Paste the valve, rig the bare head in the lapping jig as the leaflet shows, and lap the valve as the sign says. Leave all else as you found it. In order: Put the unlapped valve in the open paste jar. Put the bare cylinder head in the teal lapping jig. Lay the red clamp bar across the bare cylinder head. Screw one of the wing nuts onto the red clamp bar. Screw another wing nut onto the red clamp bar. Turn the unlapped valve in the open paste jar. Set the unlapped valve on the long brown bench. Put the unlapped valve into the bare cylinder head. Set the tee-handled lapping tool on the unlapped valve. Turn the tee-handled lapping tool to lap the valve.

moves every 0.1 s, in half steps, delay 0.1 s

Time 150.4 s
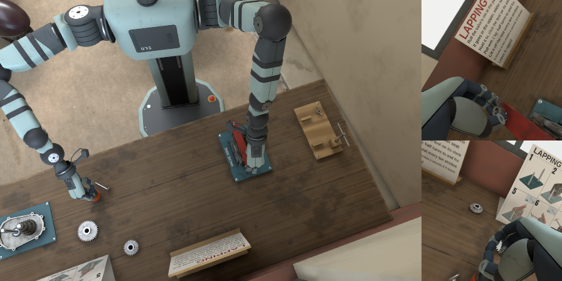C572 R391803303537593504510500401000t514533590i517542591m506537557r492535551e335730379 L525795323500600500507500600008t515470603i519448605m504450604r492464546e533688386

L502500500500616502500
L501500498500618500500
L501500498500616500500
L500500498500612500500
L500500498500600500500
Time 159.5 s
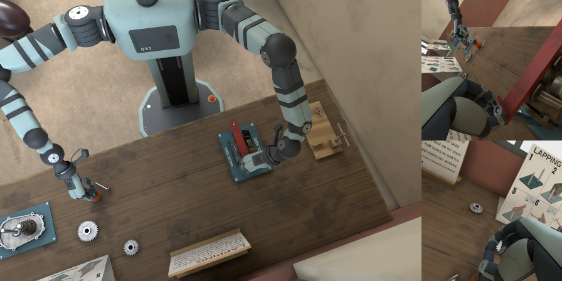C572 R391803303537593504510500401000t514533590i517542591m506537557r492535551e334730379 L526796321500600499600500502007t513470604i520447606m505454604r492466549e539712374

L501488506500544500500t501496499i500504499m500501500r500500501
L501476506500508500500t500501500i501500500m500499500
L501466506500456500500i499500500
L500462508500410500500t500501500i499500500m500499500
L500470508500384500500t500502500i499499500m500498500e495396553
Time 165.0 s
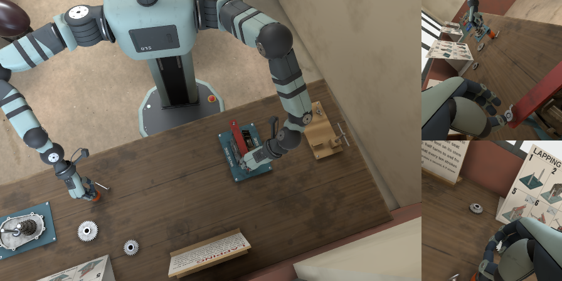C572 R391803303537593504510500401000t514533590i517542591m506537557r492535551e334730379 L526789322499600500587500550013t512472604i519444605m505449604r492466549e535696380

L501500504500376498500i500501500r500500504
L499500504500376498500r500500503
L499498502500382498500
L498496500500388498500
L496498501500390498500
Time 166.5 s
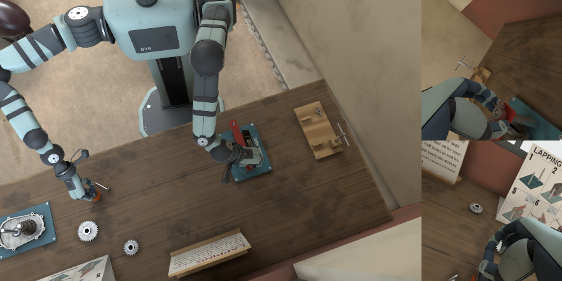C572 R391804302537593504510500401000t514533590i517542591m506537557r492535551e335730379 L525795322501600500401501488022t512478604i520443605m506444605r492466555e493699369

L505498505500600502500t500497500i500503500m500505500
L505500503500616502500t500497500i500504500m500499500
L501500504500620502500i500499500m500498500
L500500502499618502500t500499500i500501500m500501500
L500502502499612502500t500494498i500504498m499506498r500500499
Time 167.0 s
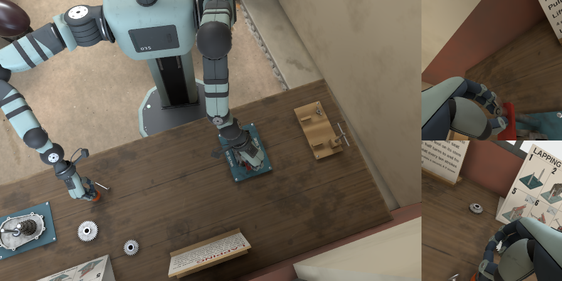C572 R391803303537593504510500401000t514533590i517542591m506537557r492535551e335730379 L525796323500600501425500567015t513474604i520445606m506447605r492466555e499688376

L502500501499608502500t501491497i500507498m499508498r500500497
L500500502500608502500t500495499i500504499m500504499
L500498500498610500500t501495498i500504499
L500498500499614502500t501493498i499505499r500500498
L498498500499620502500t501492497i499506499m500502499r500500498
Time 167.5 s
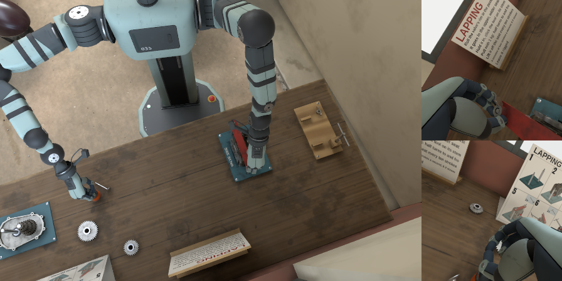C572 R392803303537593504510500401000t514533590i517542591m506537557r492535551e335730379 L526796323500600500523500597011t513472604i520445605m505451605r492466552e529690382

L498498500498626500500t500491498i499507499m500503499r500500498
L498498500498626500500t500491497r500500498
L499498502500622500500t500489496i500507498m500504498r500500498
L497498503500616502500t501487496m500505498r500500498
L497500503502602501500t501487495i499508497r500499498
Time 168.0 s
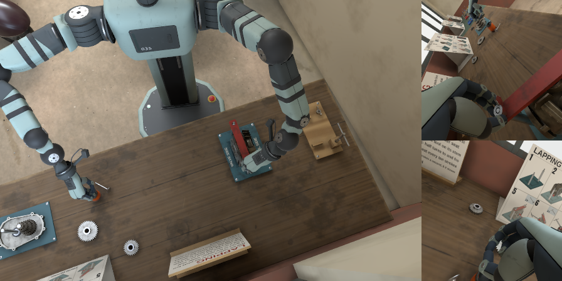C572 R391803303537593504510500401000t514533590i517542591m506537557r492535551e334730379 L526796322500600499597500525009t513471603i520447605m505452604r492466549e537708374

L499498504500584500500t501489496i499506498m500503499
L501490506500552500500t500495498i499503499m500501499
L501480506500516500500t500501500i500501500m500499500r500501501
L499468506500466500500i500501500
L500460508500418498500t500502501i500501500m500499500
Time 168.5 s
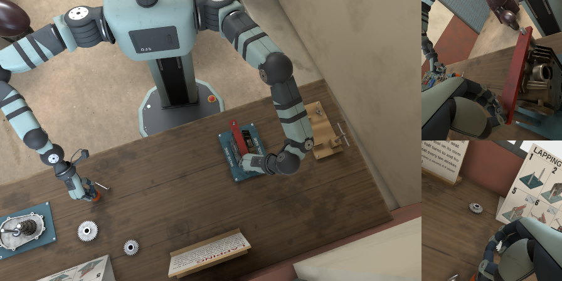C572 R391804302537593504510500401000t514533590i517542591m506537557r492535551e334730379 L526795321499600500597501475010t513471603i520445605m506452605r492466548e539718372

L500468508500388500500t499502500i500499500
L501480506500376500500t499505500i500496500m500493500r500500502
L501492504500374500500t499505501m500492501r500500504
L500498502501374498500t500505501i500498500r500500505
L501500504501376498500r500500504
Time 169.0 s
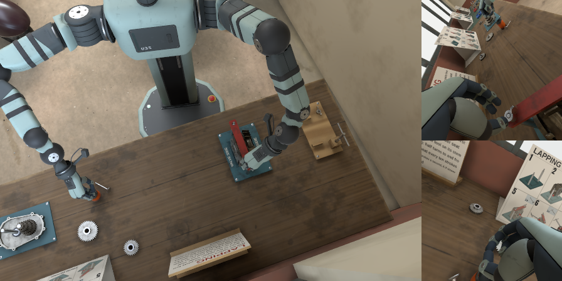C572 R391803303537593504510500401000t514533590i517542591m506537557r492535551e335730379 L526789322499600500578501563017t513475604i520444605m506447605r492467551e532693381

L501498504500376498500r500500503
L499496504500380498500t500501500
L497498503500386498500
L496498501500390498500
L498500499500390498500
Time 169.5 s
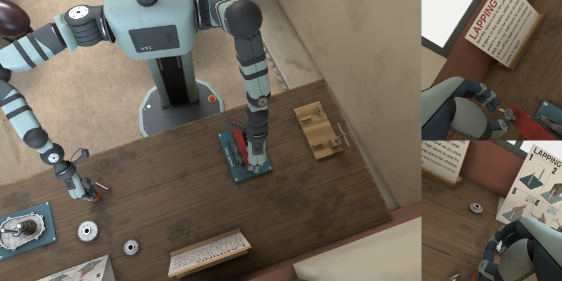C572 R391803303537593504510500401000t514533590i517542591m506537557r492535551e335730379 L526789323500600501481499598022t513478604i520443605m506443605r492467555e511681384

L498502499500386498500e408530471
L498508499500380498500e448544463
L498514499500378498500e472558453
L498526500500386498500
L496534501500404500500
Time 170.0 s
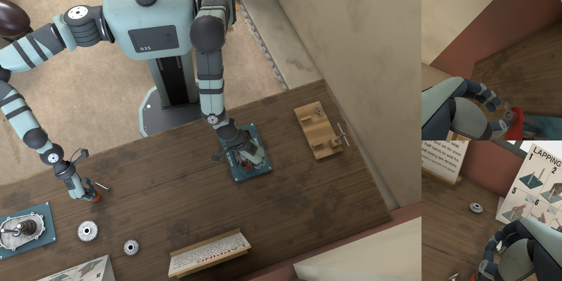C572 R391803303537593504510500401000t514533590i517542591m506537557r492535551e335730379 L525790323500600500406500535022t513478604i520443605m506443605r492467555e493688377

L496530501500436500500
L499518502500466500500
L501508504
hold
L501498504500500500500
